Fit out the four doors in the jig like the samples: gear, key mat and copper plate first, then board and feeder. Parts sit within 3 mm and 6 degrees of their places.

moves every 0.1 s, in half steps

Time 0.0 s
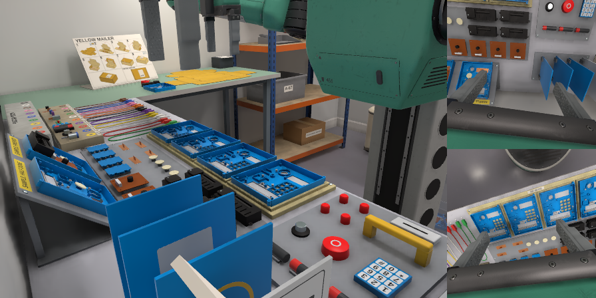C521 R500517456500600501546501411110e471476543 L483510352500600501546501411110e568466312

R503498501500500500460 L503498501
R499498496500506500460 L506490498
R495498489500512500460 L510480493
R489500476500522500460 L524476479
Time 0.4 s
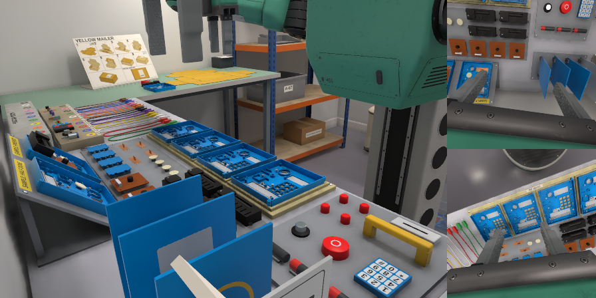C521 R498517454501600501540501408051e471476542 L485507351500600501546501411110e568465312

R483500465500532500467 L543478460
R477500453500536500500 L561484444
R471500444500538500500 L577492432
R467504442498538501500 L583498426e585512461
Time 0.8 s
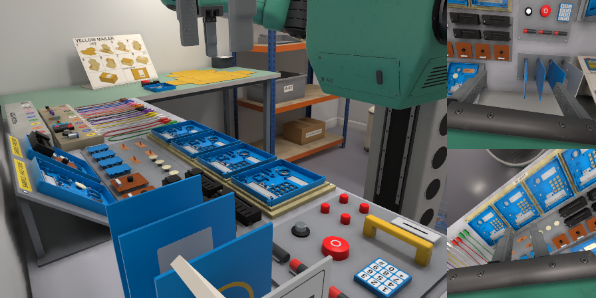C521 R493517445501600501517501401028e468474533 L496505340500600501546501411110e582466304

R466506441498538501500e488490450 L583500426e585516465
R467508442500538500500 L581498427e582518470
R466510443500538500500 L581498427e582520475
R467516445498536501500 L575500433e577520481
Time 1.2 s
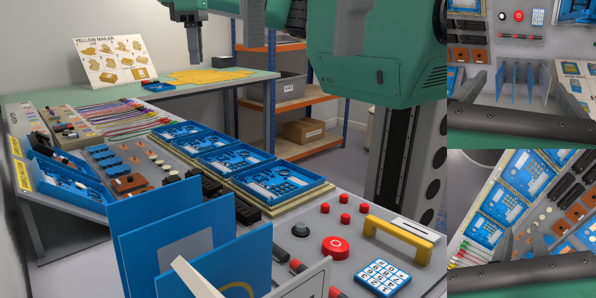C521 R484520431501600501484501401028e465473522 L516505321500600501546501411110e602470297

R468520447498536501500 L565498443e564516487
R468524447498538501500 L549496459
R469528448500538500500 L534498472
R470536453500538500500 L520498484
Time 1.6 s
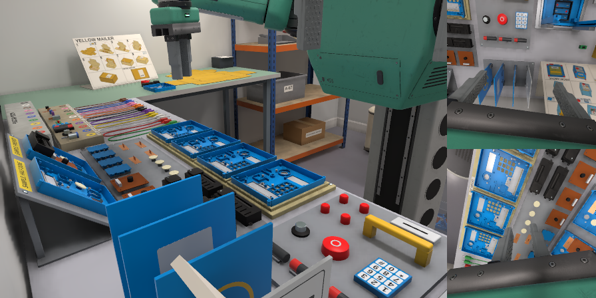C521 R477526419501600501457501410028e464474512 L526505312500600501546501411110e614473295

R473542458498538501500
R478550464498536501500
R482554471498536501500 L501498504
R488556482498538501500
